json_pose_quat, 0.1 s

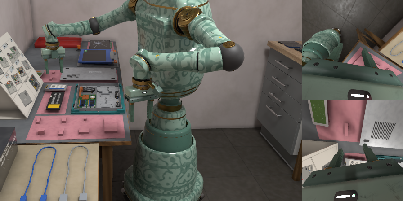R 502 -342 866, 0 0 -100, -100 3 0, 60. L 349 360 895, 0 -1 -100, 100 0 0, 60. Base. Camera 853 1350 1446, -44 -80 -40, -89 46 5
{"right": {"position": [0.502, -0.342, 0.866], "rotation": [0.001, -0.695, 0.719, 0.000], "gripper": 0.060}, "left": {"position": [0.349, 0.360, 0.895], "rotation": [0.000, 0.706, 0.708, -0.003], "gripper": 0.060}, "base": [0.000, 0.000, 0.000]}

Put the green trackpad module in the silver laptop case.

{"right": {"position": [0.523, -0.390, 0.866], "rotation": [0.001, -0.640, 0.768, -0.006]}}
